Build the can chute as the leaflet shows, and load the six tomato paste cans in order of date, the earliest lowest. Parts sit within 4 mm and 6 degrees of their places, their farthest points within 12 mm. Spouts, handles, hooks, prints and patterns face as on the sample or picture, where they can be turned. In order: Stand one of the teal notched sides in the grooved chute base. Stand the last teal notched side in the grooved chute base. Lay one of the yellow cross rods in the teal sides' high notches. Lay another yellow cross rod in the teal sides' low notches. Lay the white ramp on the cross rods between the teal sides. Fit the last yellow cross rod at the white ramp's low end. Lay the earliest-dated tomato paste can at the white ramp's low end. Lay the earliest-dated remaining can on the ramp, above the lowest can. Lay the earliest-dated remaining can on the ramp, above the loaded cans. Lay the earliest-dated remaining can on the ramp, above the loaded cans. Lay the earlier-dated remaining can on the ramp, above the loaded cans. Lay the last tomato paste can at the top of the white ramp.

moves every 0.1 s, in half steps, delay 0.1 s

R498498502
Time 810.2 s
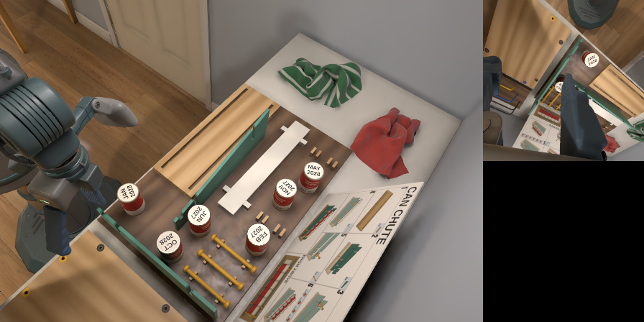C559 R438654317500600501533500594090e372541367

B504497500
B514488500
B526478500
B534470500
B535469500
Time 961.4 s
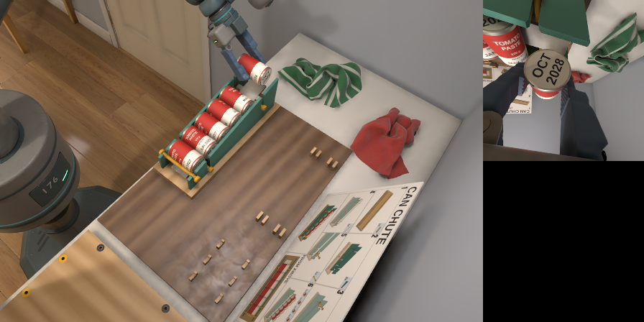C559 R521677431564570467561480577053e407582413

hold
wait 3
R499502496
R503508495498500500500
R504522497
R502532502
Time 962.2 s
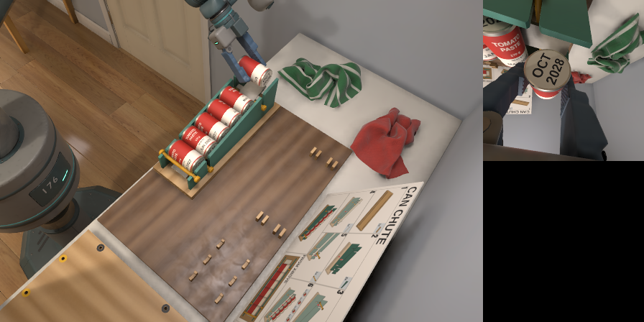C559 R522680431564570467561481577053e408584414

R503538504
R503536506
R501532504
R498522502
R498512500
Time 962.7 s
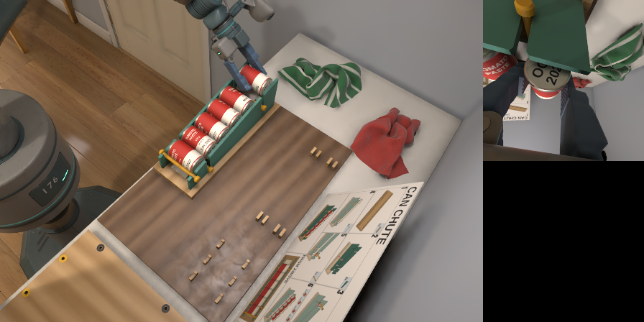C559 R523689432564569467561481577053e412589416

hold
R498498500
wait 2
R496498499500502498510
R496498499500502498505
R498498498500500500500
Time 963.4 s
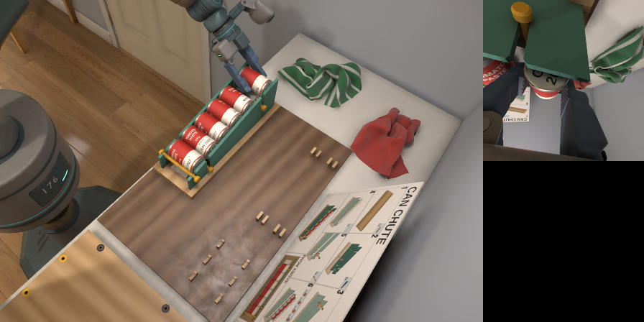C559 R523690432564569466561481577057e412590417

hold
R498496498
R496492499
R496484499
R495468497
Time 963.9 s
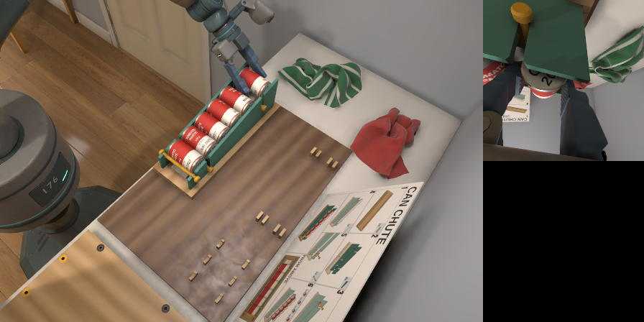C559 R523689432564569466561481577058e412589416

R493452493
R488432489
R486420488500500500532
R478412487
R468412484
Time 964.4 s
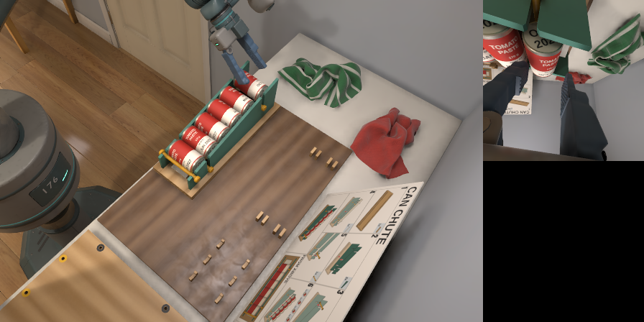C559 R521673430564569467561481577070e405581412

R451408485
R439408484
R437416484
R445430485
R462454491
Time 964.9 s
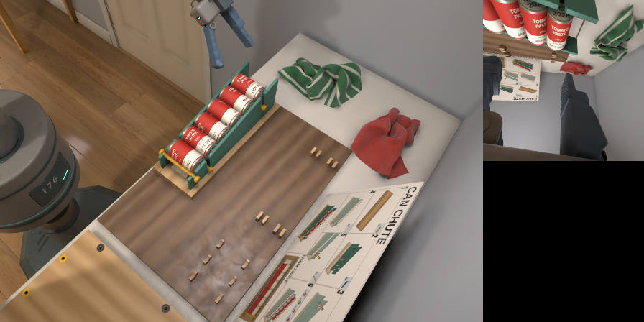C559 R508652427564569467561481577090e390568405

R479474495
R492490497
hold
hold
hold
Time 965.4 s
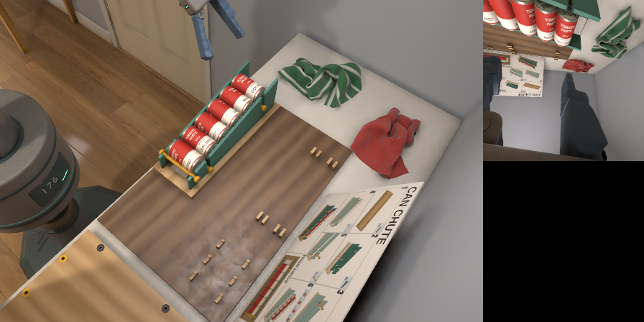C559 R505649426564569467561481577090e387566404

hold
hold
hold
hold
hold
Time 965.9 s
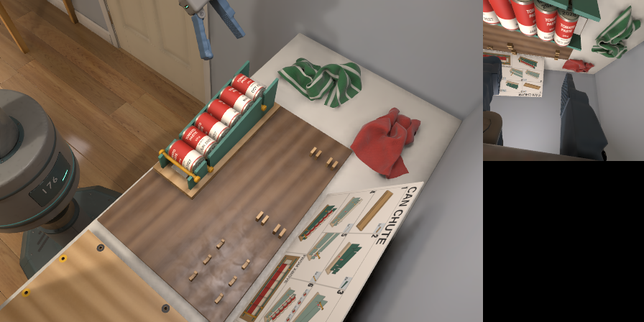C559 R505649426564569466561481577090e387566404

hold
hold
hold
hold
hold
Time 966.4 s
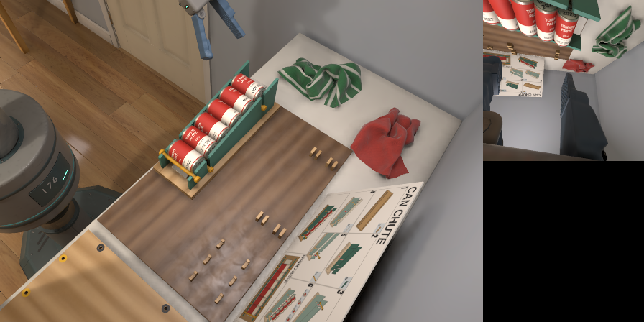C559 R505649426564569466561481577090e387566404

done
